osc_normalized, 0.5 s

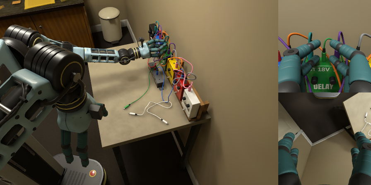R 411 -30 445, 0 0 -100, 0 100 0, 112, tips 19 -66 131, 19 66 131, -19 66 131, -19 -66 131. L 495 667 170, 88 47 8, 47 -88 1, 16, tips 19 17 132, 19 -15 131, -19 -18 132, -19 17 132. Base. Camera 601 -224 888, -17 60 -78, 97 23 -4

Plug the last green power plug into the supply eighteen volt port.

[-0.002, -0.001, 0.001, 0.000, 0.000, 0.000, -1.00, 0.000, 0.000, 0.000, 0.000, 0.000, 0.000, 0.000, 0.000, 0.000, 0.000, 0.000, 0.000, -0.186, -0.245, 0.021, -0.208, 0.495, -0.190, 0.65, -0.002, 0.006, -0.002, 0.000, -0.015, 0.001, 0.000, 0.000, 0.000, 0.000, 0.000, 0.000, 0.000, 0.000, 0.000]
